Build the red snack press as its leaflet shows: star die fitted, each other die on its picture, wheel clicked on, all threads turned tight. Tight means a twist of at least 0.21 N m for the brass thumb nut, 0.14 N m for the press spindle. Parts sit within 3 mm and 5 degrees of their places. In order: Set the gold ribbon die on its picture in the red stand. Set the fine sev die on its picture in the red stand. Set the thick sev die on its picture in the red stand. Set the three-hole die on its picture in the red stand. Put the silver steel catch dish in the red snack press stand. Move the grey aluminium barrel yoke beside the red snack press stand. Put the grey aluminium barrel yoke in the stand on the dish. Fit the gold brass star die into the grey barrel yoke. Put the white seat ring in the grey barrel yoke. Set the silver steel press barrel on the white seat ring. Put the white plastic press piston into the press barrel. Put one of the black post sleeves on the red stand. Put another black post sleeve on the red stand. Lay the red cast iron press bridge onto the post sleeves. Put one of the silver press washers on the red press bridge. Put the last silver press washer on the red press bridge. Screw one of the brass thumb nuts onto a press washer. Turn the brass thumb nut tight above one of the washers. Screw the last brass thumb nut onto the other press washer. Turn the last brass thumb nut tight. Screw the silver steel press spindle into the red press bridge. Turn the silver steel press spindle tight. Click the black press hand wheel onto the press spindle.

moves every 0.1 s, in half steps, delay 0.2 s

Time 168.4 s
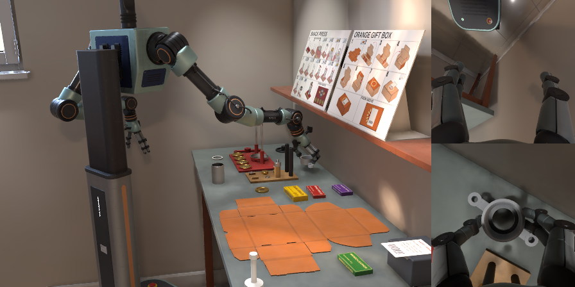C514 R598647736537589525562496422060t500461642i512537641m488538642e509579682 L397641786509599510428500570126t500575645i512426647m488426647e332579728

R416480537496512498500
R421486513497512500500
R433490495498508501500
R446492482500504500500
R450494474
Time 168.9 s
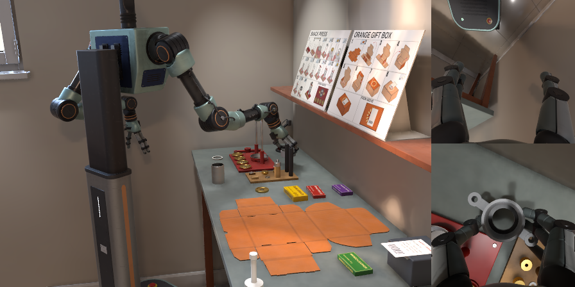C514 R575642747542589516552490415060t500461642i512537641m488538642e491590683 L396641787509599510428500570126t500575645i512426647m488426647e332579728

R455496470502500499500
R457496466
R451496461502500499500
R440496456502498499500
R427498451503494500500
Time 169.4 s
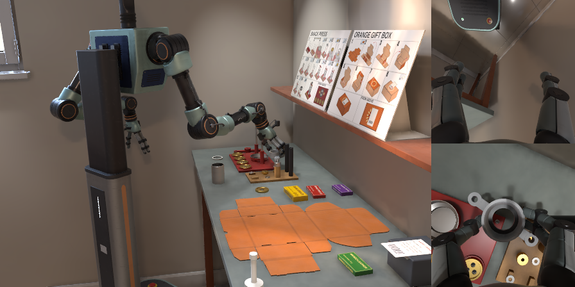C514 R563641739543589516551491414060t500461642i512537641m488538642e480594671 L397641787509599510428500570126t500575645i512426647m488426647e332579728

R416500449502492503500
R404504457502488506500
R399504468502484506500
R399506478503482505500
R397512482505482507500
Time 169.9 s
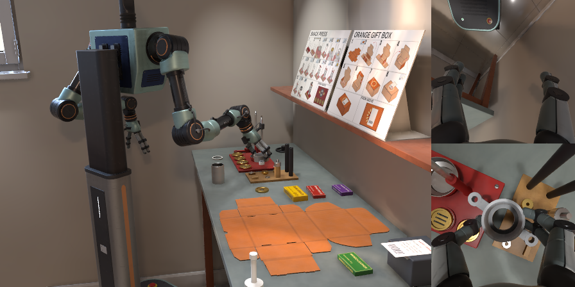C514 R540641727540589521557494418060t500461642i512537641m488538642e464594653 L396641786509599510428500570126t500575645i512426647m488426647e332579728

R401522484502484506500
R409532485501486504500
R434538490501490504500
R464538494501494502500
R484528499501496502500
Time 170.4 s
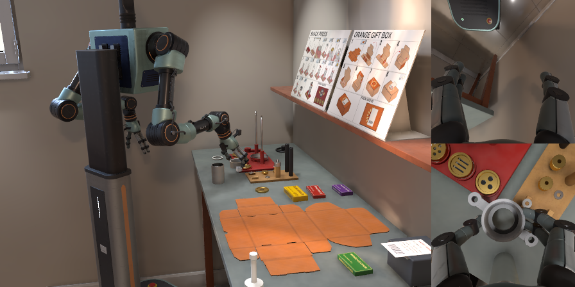C514 R514648722532590528569498428060t500461642i512537641m488538642e442590646 L396641786510599510428500570126t500575645i512426647m488426647e332579728

R494514499
hold
hold
hold
R498500501
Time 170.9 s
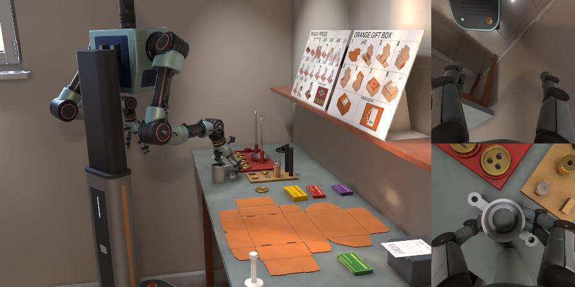C514 R511653722530591530571499429060t500461642i512537641m488538642e440590646 L396641786510599510428500570126t500575645i512426647m488426647e332579728

R500506500
R500510500
R500508500
R500508500
R500508500
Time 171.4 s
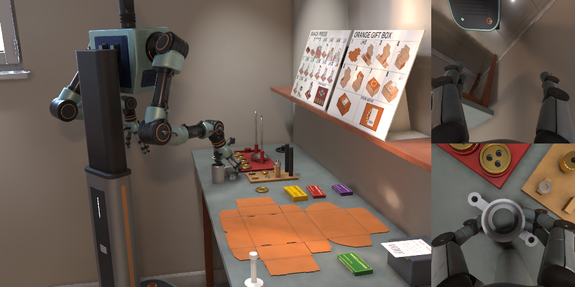C514 R511655722530591530571499429060t500461642i512537641m488538642e440590647 L396641786510599510428500570126t500575645i512426647m488426647e332579728

R500508500
R500508500499500498500
R500508500
R500498500
hold
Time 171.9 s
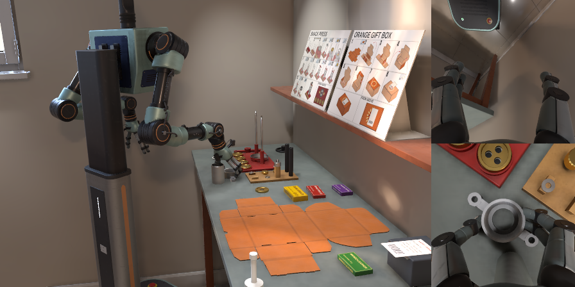C514 R511657722531590530571499429059t500461641i512537641m488538642e440590647 L396641786510599510428500570126t500575645i512426647m488426647e332579728

hold
hold
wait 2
Rt500513497i500491498m500490498
Rt500502500i500498500m500498500
Rt500499502i500501502m500501502
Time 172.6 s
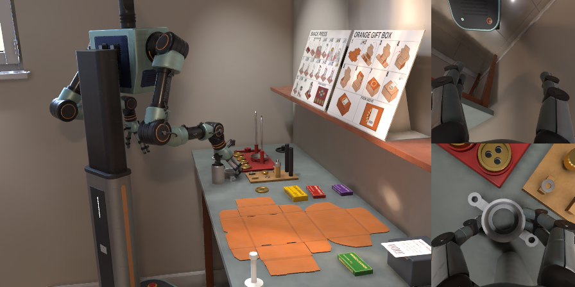C514 R511656722531590529571499429062t500460642i512538641m488539642e440590647 L396641786510599510428500570126t500575645i512426647m488426647e332579728

Rt500498503i500502504m500502504
Rt500498503i500503505m500503504
Rt500498502
Rt500499501
hold
Rm500502501
R500500500
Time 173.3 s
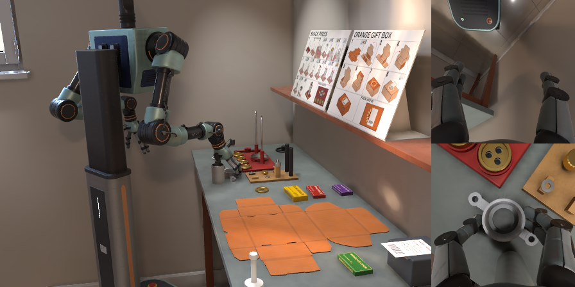C514 R511656722531590529571498429068t500457645i512542647m488542647e440590648 L396641786510599510428500570126t500575645i512426647m488426647e332579728

R500498500
R500496500m500502501
R502494499
R502494499t500499500i500501500m500501500
R500496500t500498500i500502500
Ri500503500m500501499
Rt500498500
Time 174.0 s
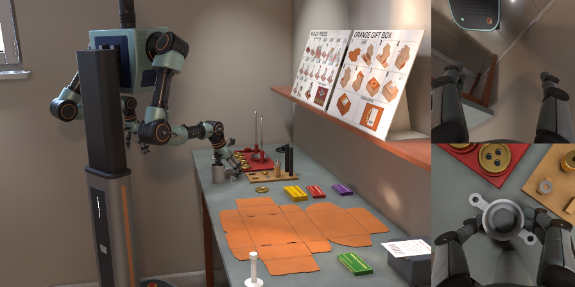C514 R511655722531590529571498429069t500457645i512542647m488544647e440590647 L396641786510599510428500570126t500575645i512426647m488426647e332579728

hold
Rm500501500
Rt500499500i500501500
hold
hold
R500500500
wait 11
R500470500500498500500 L497502519497490502500t500497500i500503500m500503500
R500442500497492500500 L493504542491476504500t500489500i500511500m500511500
R496434501487472495500 L488506560487468506500t500488500i500512500m500512500
R493436500479450490500 L485508569487462509500t500490500i500511500m500511500
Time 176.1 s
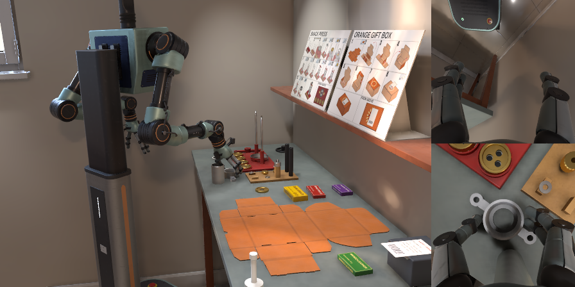C514 R511651722531590530572498430074t500454645i512545647m488545647e441590646 L396641789508599509425500566126t500573646i512428647m488428647e329581738

R490446500475438488500 L488506560489466508500t500493500i500511500m500511500
R491460497473434489500 L492502545493476507500t500494500i500511500m500511500
R491470494476434490500 L497500519498488504500t500494500i500511500m500511500
R490472492477432492500 L500498503t500494500i500504500m500504500
R490474492477432492500 L500498497500500500500t500493500i500504500m500504500
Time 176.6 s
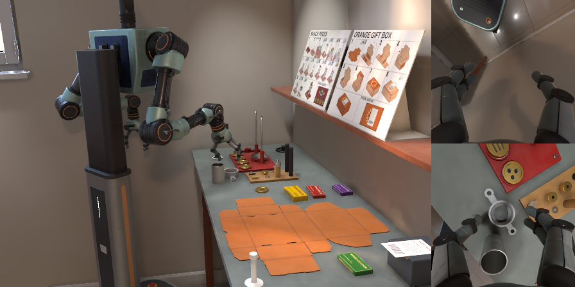C514 R509638722526593525594482470074t500454645i512545647m488545647e442590647 L393643803500600500410500543096t500559646i512446647m488446647e326582760

R488476494479432490500 Lt500492500i500503500m500503500
R488480496480430492500 Lt500495500i500507500m500507500
R489484495480432492500 Lt500501500i500502500m500502500
R490486490480430492500 L499498498t500498500
R489488488483430493500 Lt500489499i500508499m500508499
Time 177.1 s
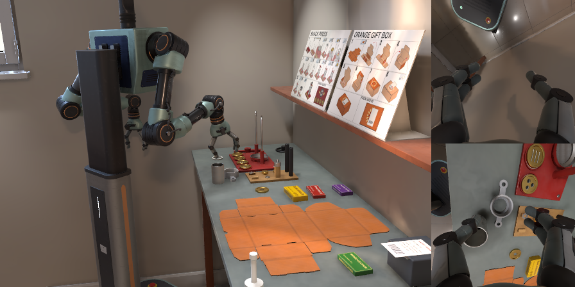C514 R505631720519596520587474543074t500454645i512545647m488545647e444592650 L393643804500600500409500542076t500549646i512455647m488455647e326582762

R489492488484428494500 Lt500498500i500499500m500499500
R489494488484428494500 Lt500501500
R491496487485430493500 Lt500504500
R490496485485430493500
R488498486487428495500
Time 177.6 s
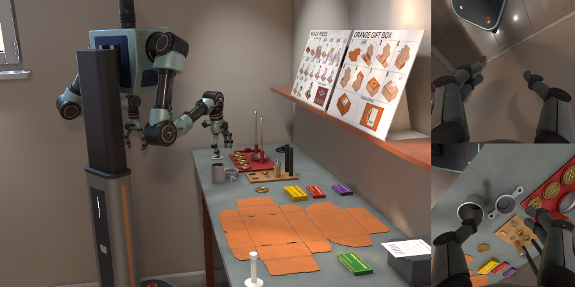C514 R503628717514598515539481590074t500454645i512545647m488545647e445592650 L393643804500600500409500542074t500546646i512455647m488455647e325582762

R488498486487428495500
R489496484488428494500
R487494485489428495500
R487494485489430495500
R487494485491432494500
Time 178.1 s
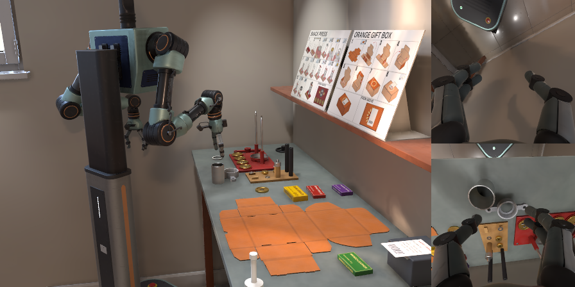C514 R499628713511599511472492596074t500454645i512545647m488545647e445591647 L393643804500600500409500542075t500547646i512454647m488454647e325582762

R488494486494446495500
R490496490495460496500
R497496495499480498500
R499498498
R502500499500500500500
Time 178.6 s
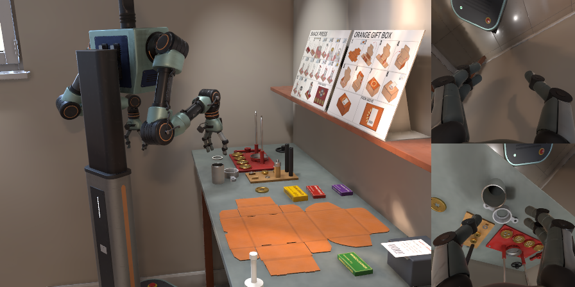C514 R496626710510599510429500570074t500454645i512545647m488545647e443589644 L393643804500600500409500542075t500547646i512454647m488454647e326582762

hold
hold
R499498498 B499498495
B498494487
B496490477
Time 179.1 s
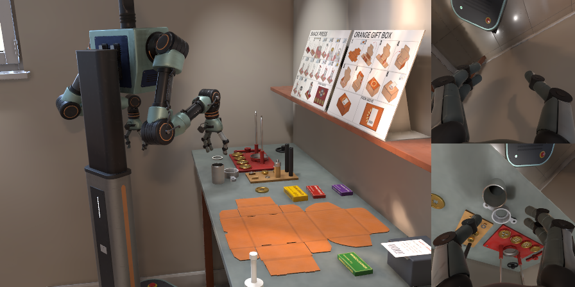C514 R496626710510599510428500570074t500454645i512545647m488545647e443589643 L393643804500600500409500542075t500547646i512454647m488454647e326582762

B494486469
B492482460
B491479452
B490476445
B488473438
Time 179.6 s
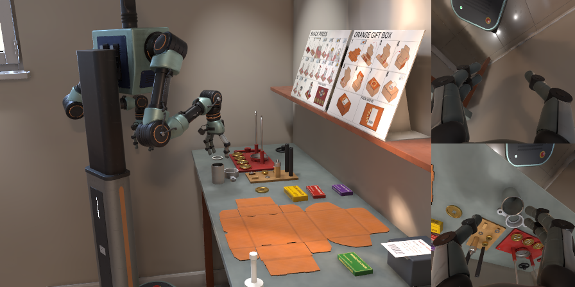C514 R499626692511599509437500577074t500454645i512545647m488545647e438589630 L407643797500600500415500552075t500547646i512454647m488454647e337582763

B487470432
B486469429
B485467423
B484467423
B484466421
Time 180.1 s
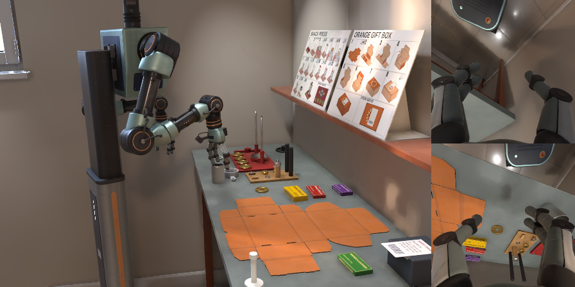C514 R499626652513599506458500591074t500454645i512545647m488545647e423589607 L436643777500600500430500572075t500547646i512454647m488454647e361582761

B484466420
B484466421
B485467423
B485468425
B486469428
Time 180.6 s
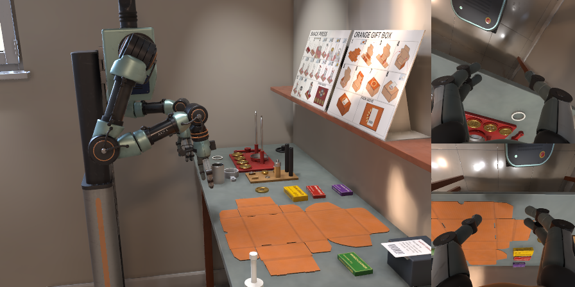C514 R486626610514599503485500599074t500454645i512545647m488545647e404589589 L460643747500600500453500588075t500547646i512454647m488454647e381582754

B487471434
B489474440
B490477446
B492480454
B493483463
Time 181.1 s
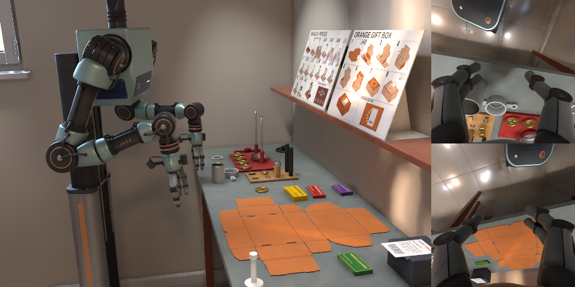C514 R462626572514599499513499599074t500454645i512545647m488545647e376589574 L476643711500600500479500598075t500547646i512454647m488454647e403582739

B495487471
B496492480
B498496489
hold
hold
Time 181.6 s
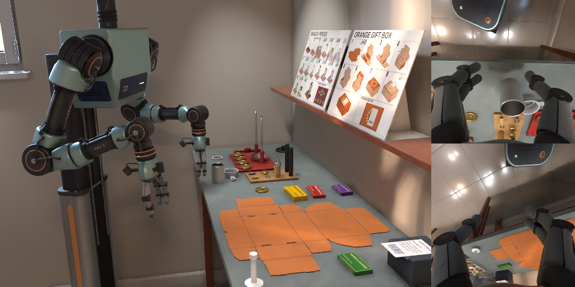C514 R449626558514599497524499597074t500454645i512545647m488545647e365589571 L479643695500600500491500600075t500547646i512454647m488454647e409582732

hold
hold
hold
hold
hold
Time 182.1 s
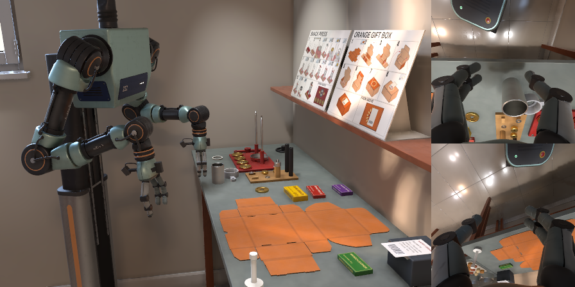C514 R449626559514599497524500597074t500454645i512545647m488545647e366589571 L479643695500600500491500600075t500547646i512454647m488454647e409582732

hold
R483518504 L509498506500492500500
R467536508501500502500 L521498512500482500500
R452550512 L533496519500474500500
R444554514 L539496521500468500500
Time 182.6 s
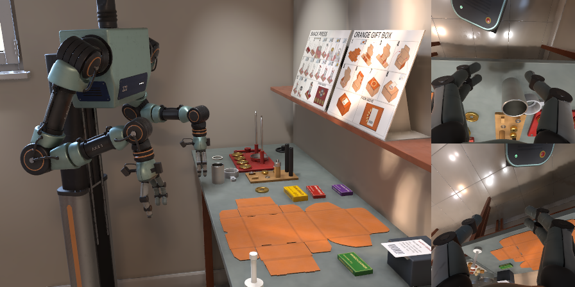C514 R448628559514599497524500597074t500454645i512545647m488545647e364588572 L480643696500600500488500599075t500547646i512454647m488454647e410581733

R450544513499500498500 L546496524500466500500
R464530508 L550496526500464500500
R481518504 L551496528499464498500
R491508501 L553496531499464498500
L551496538500466500500
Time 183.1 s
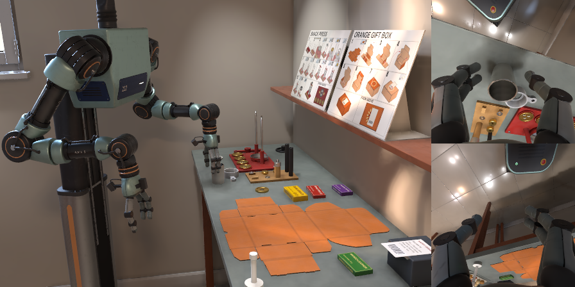C514 R435641562513599497524500597074t500454645i512545647m488545647e349579577 L492642703500600500456500590075t500547646i512454647m488454647e424579740

L551496545500466500500
L550500555502464499500
L543506558502468499500
L530516550500474500500
L520522535500482500500
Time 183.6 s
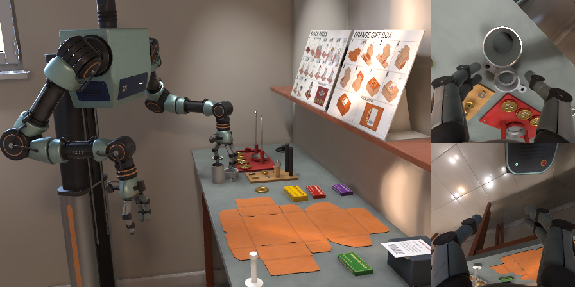C514 R435641562514599497524500597074t500454645i512545647m488545647e349578578 L507642715500600500429500570075t500547646i512454647m488454647e435573747

L511516519
L505506507502496499500
hold
hold
L497498500
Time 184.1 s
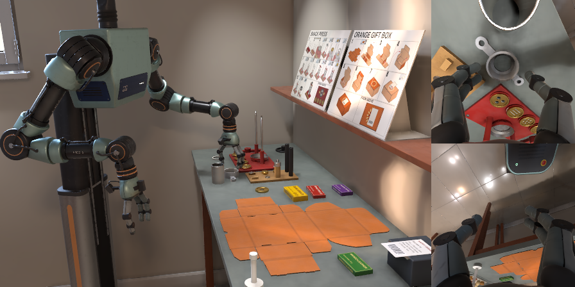C514 R435641563513599497524500597074t500454645i512545647m488545647e349578578 L511646722500600500421500562075t500547646i512454647m488454647e437573746

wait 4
L498496497
hold
hold
hold
L499508498499494498500
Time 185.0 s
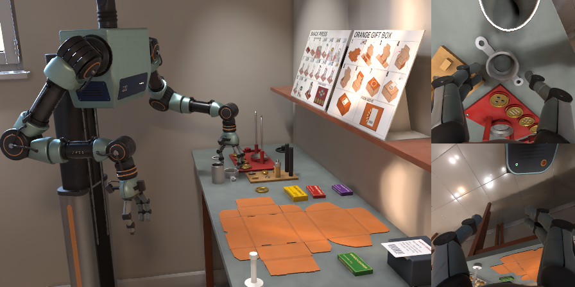C514 R435641563513599497524500597074t500454645i512545647m488545647e349578578 L511646722500600500421500561075t500547646i512454647m488454647e437573746

L499518498499488498500
L499524498500486500500
L499528498500486500500
L499532498
L499532498
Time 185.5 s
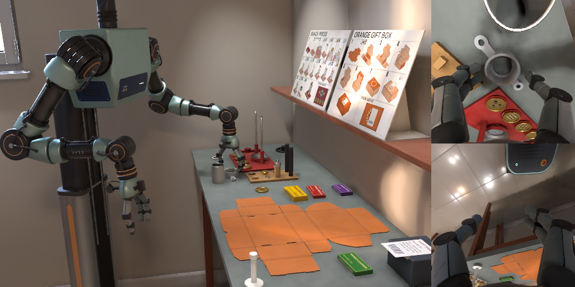C514 R435641563513599497524500597074t500454645i512545647m488545647e349578578 L511651722500600500415500553075t500547646i512454647m488454647e436576743

L499520498
hold
hold
Lt500496497i500504497m500504497
Lt500491492i500511488m500511488
Lt500490491i500507494m500507494
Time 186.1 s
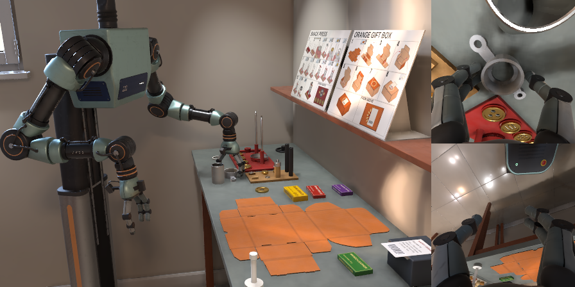C514 R435641562513599497524500597074t500454645i512545647m488545647e349578578 L511656722500600500415500553075t500547646i512454647m488454647e435579740

Lt500493499i500503501m500503501
L500496500t500487502i500506505m500507505
Lt500480500i500515501m500517501
Lt500480497i500516498m500518498
Lt500480494i500516496m500518495
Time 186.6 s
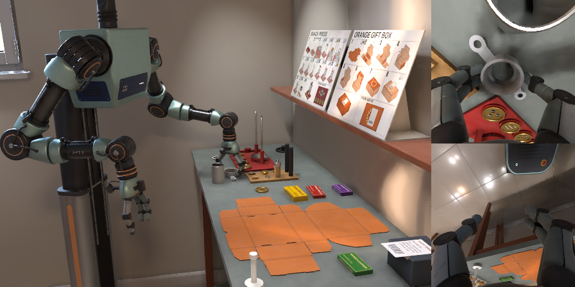C514 R435641562513599497524500597074t500454645i512545647m488545647e349578578 L511656722500600500415500553061t500539642i512461644m488460644e436579740

hold
L497500500t500479494m500517496
hold
hold
L500470500
L503438505
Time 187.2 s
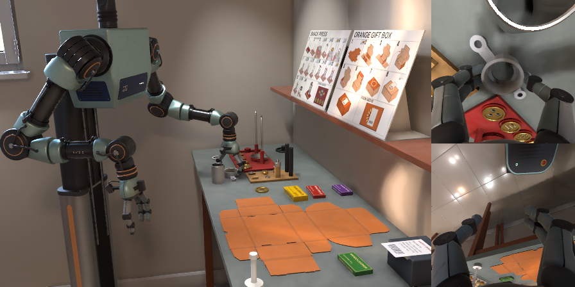C514 R435641562513599497524500597074t500454645i512545647m488545647e349578578 L511656722500600500415500553059t500539642i512463643m488462643e435579740

L513416518501500502500
L520410532
L528406544501502502500
L532412549
L533416550501502502500
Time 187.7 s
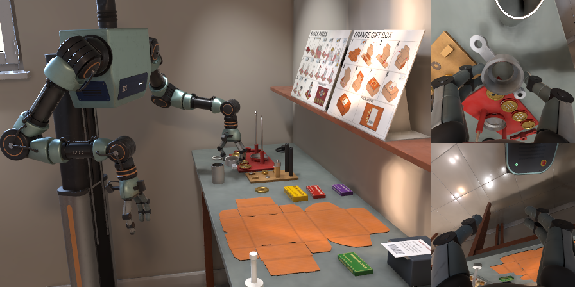C514 R435641563514599497524500597074t500454645i512545647m488545647e349578578 L514637728499600501415499553059t500539642i512463643m488462643e442562755

L534414552502502503500
L534416552
L535416554
L536418555500502500500
L537420557499502498500
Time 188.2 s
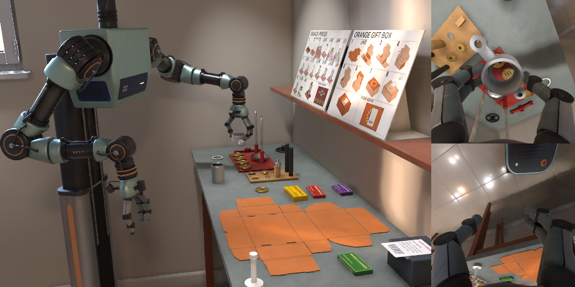C514 R435641563513599497524500597074t500454645i512545647m488545647e349578578 L524615742498600502416497554059t500539642i512463643m488462643e451538764

L538430559
L540440560498498497500
L540456555
L541470552500498497500
L545482547500496497500
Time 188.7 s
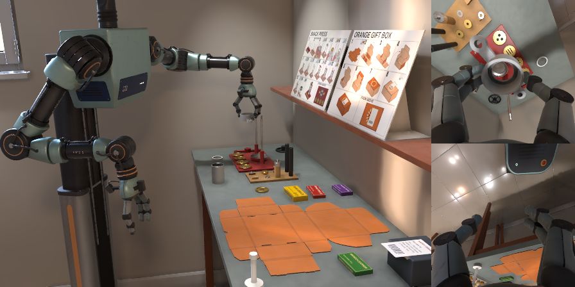C514 R435641563513599497524500597074t500454645i512545647m488545647e349578577 L535596759499600500416499554059t500539642i512463643m488462643e457538762

L544490542
L536496531502498499500
L525498522
L514498512
L503496505
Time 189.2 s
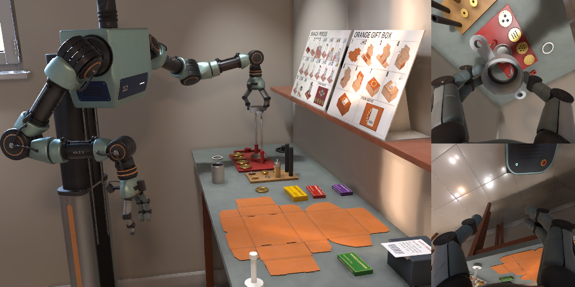C514 R435641563513599497524500597074t500454645i512545647m488545647e349578577 L546593770500600498415501552059t500539642i512463643m488462643e470547752

L498496501
hold
L499496498
hold
hold
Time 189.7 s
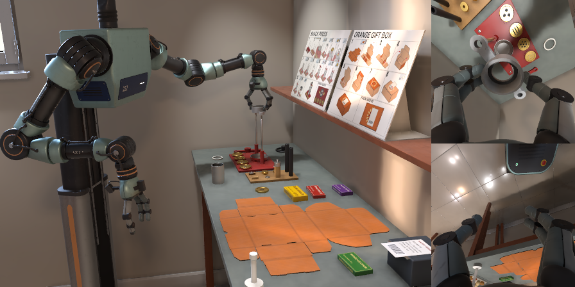C514 R435641563513599497524500597074t500454645i512545647m488545647e349578577 L548593772500600499415501552059t500539642i512463643m488462643e472547750

hold
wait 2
L494494499
hold
L496496498
hold
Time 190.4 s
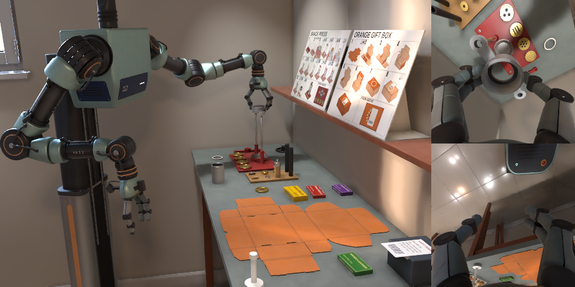C514 R435641563513599497524500597074t500454645i512545647m488545647e349578577 L548593772501600499415501552059t500539642i512463643m488462643e472547751

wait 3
L494498499
L494500499
L496502498
L496504498
L497504500
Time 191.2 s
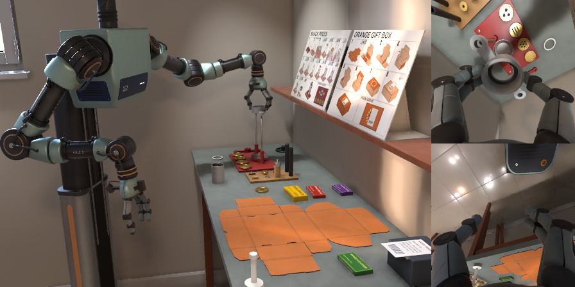C514 R435641563513599497524500597074t500454645i512545647m488545647e349578577 L547594772501600499415501552059t500539642i512463643m488462643e471548751

L499504498
L498506497
hold
hold
hold
